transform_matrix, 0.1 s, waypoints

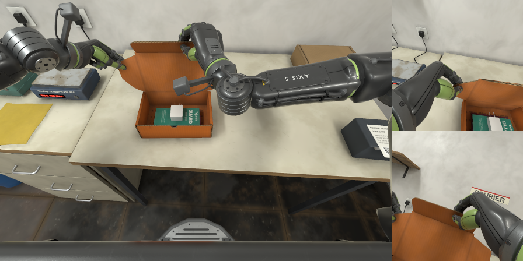R 544 32 265, 73 47 -51, 57 0 82, 0, tips 18 43 123, 24 56 125, 8 53 125, -10 43 56, -22 41 51. L 569 230 189, 26 -62 -74, -92 -39 0, 0, tips 14 -40 124, 23 -50 125, 6 -53 125, -10 -40 60, -21 -39 55. Base. Head 0 55. Camera 95 2 516, 57 0 -82, 0 -100 0
right matrix: -0.383 0.571 0.726 0.544 0.885 0.001 0.466 0.032 0.265 0.821 -0.506 0.265; gripper: 0.000; thumb: 0.018 0.043 0.123; index: 0.024 0.056 0.125; middle: 0.008 0.053 0.125; ring: -0.010 0.043 0.056; little: -0.022 0.041 0.051
left matrix: 0.287 -0.922 0.260 0.569 -0.685 -0.387 -0.617 0.230 0.669 -0.001 -0.743 0.189; gripper: 0.000; thumb: 0.014 -0.040 0.124; index: 0.023 -0.050 0.125; middle: 0.006 -0.053 0.125; ring: -0.010 -0.040 0.060; little: -0.021 -0.039 0.055
base: 0.000 0.000 0.000
head: 0.001 0.960

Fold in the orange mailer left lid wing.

right matrix: -0.388 0.564 0.729 0.544 0.883 0.000 0.470 0.032 0.265 0.825 -0.498 0.266; thumb: 0.018 0.074 0.105; index: 0.020 0.040 0.118; middle: 0.005 0.038 0.116; little: -0.021 0.041 0.051
left matrix: 0.443 -0.801 0.402 0.561 -0.596 -0.598 -0.536 0.226 0.670 -0.001 -0.743 0.189; thumb: 0.020 -0.074 0.105; index: 0.019 -0.034 0.117; middle: 0.005 -0.035 0.114; ring: -0.010 -0.041 0.057; little: -0.021 -0.040 0.053
base: 0.000 -0.001 0.000
head: -0.001 0.958
